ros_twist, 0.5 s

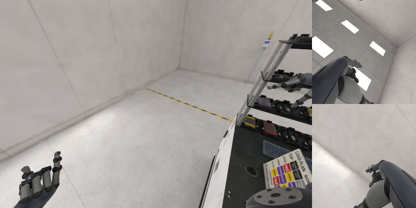R 318 -680 453, 44 18 -88, 73 50 47, 71, tips 16 -12 123, 15 105 124, 7 43 74, -10 40 66, -21 39 60. L 410 244 349, 83 11 55, 14 91 -39, 72, tips 15 12 123, 15 -106 123, 6 -44 74, -10 -41 66, -22 -39 59. Base. Head -20 34. Camera 140 -30 680, 77 -28 -57, -34 -94 0

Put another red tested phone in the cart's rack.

right_twist: {linear: {x: -0.005, y: -0.003, z: -0.001}, angular: {x: 0.00, y: 0.00, z: 0.00}}
right_gripper: {position: 0.071}
right_thumb: {thumb_x: 0.000, thumb_y: 0.000, thumb_z: 0.000}
right_index: {index_x: 0.000, index_y: 0.000, index_z: 0.000}
right_middle: {middle_x: 0.000, middle_y: 0.000, middle_z: 0.000}
right_ring: {ring_x: 0.000, ring_y: 0.000, ring_z: 0.000}
right_little: {little_x: 0.000, little_y: 0.000, little_z: 0.000}
left_twist: {linear: {x: 0.002, y: -0.003, z: 0.000}, angular: {x: 0.00, y: 0.00, z: 0.00}}
left_gripper: {position: 0.072}
left_thumb: {thumb_x: 0.000, thumb_y: 0.000, thumb_z: 0.000}
left_index: {index_x: 0.000, index_y: 0.000, index_z: 0.000}
left_middle: {middle_x: 0.000, middle_y: 0.000, middle_z: 0.000}
left_ring: {ring_x: 0.000, ring_y: 0.000, ring_z: 0.000}
left_little: {little_x: 0.000, little_y: 0.000, little_z: 0.000}
cmd_vel: {linear: {x: -0.147, y: 0.016}, angular: {z: -0.448}}
head: {pan: 0.00, tilt: 0.00}
